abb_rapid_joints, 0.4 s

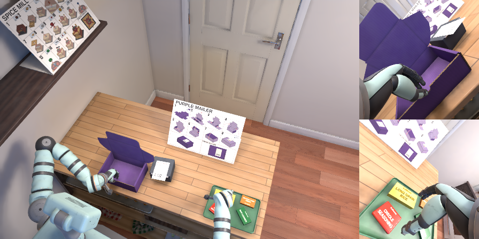R joints 45 79 -30 93 94 -82 53, 538 -434 1009, -10 2 -99, 99 -12 -10, 75, tips 12 -5 104, 17 83 105, 3 83 105. L joints 101 62 -105 143 67 -98 149, 404 146 981, 13 2 -99, -99 -7 -13, 7, tips 13 -29 104, 20 -49 105, 5 -49 106. Torso joints 268. Base. Camera -77 -545 2446, 54 30 -79, 46 -89 -3
T_ROB_R: MoveAbsJ [44.7,79.0,-30.0,92.6,93.9,-81.9,53.2], vmax, fine, tool0;
T_ROB_R: g_MoveTo 75.4;
T_ROB_R: Set_thumb [12.2,-4.6,104.2];
T_ROB_R: Set_index [17.5,83.4,105.1];
T_ROB_R: Set_middle [3.4,83.4,104.9];
T_ROB_L: MoveAbsJ [101.5,61.6,-104.8,142.7,67.4,-97.8,148.8], vmax, fine, tool0;
T_ROB_L: g_MoveTo 7.3;
T_ROB_L: Set_thumb [13.4,-29.0,104.5];
T_ROB_L: Set_index [19.7,-49.0,104.7];
T_ROB_L: Set_middle [4.6,-48.9,106.1];
Set_torso [267.9];
Set_base [0.0,0.0,0.0];

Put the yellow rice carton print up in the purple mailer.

T_ROB_R: MoveAbsJ [45.7,69.0,-29.9,82.7,88.2,-73.3,34.7], vmax, fine, tool0;
T_ROB_R: g_MoveTo 75.0;
T_ROB_R: Set_thumb [12.3,-4.6,104.2];
T_ROB_R: Set_index [17.4,83.1,105.1];
T_ROB_R: Set_middle [3.5,83.6,104.9];
T_ROB_L: MoveAbsJ [104.7,83.2,-103.3,141.6,63.5,-63.5,100.3], vmax, fine, tool0;
T_ROB_L: g_MoveTo 40.1;
T_ROB_L: Set_thumb [12.4,-13.0,104.5];
T_ROB_L: Set_index [18.6,-65.4,104.9];
T_ROB_L: Set_middle [3.6,-65.9,105.0];
Set_torso [269.0];
Set_base [0.0,0.1,0.0];
